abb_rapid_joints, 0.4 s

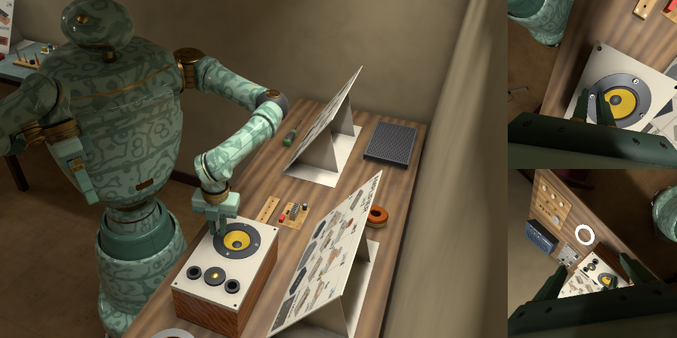R joints 120 60 -72 135 -125 125 134, 400 -226 368, 42 2 -91, -89 19 -40, 96. L joints 96 17 -91 93 -129 107 170, 488 32 146, 0 0 -100, 79 61 0, 15. Torso joints 272. Base. Camera 1134 -411 963, -59 52 -62, 66 76 0
T_ROB_R: MoveAbsJ [120.4,59.5,-72.1,135.3,-125.0,124.9,133.7], vmax, fine, tool0;
T_ROB_R: g_MoveTo 96.3;
T_ROB_L: MoveAbsJ [95.6,16.8,-90.7,92.8,-128.7,107.0,169.8], vmax, fine, tool0;
T_ROB_L: g_MoveTo 14.8;
Set_torso [272.4];
Set_base [0.0,0.0,0.0];

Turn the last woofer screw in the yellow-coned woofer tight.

T_ROB_L: MoveAbsJ [95.7,16.7,-90.7,92.7,-128.6,107.1,169.8], vmax, fine, tool0;
T_ROB_L: g_MoveTo 0.9;
Set_base [0.0,-0.1,0.0];
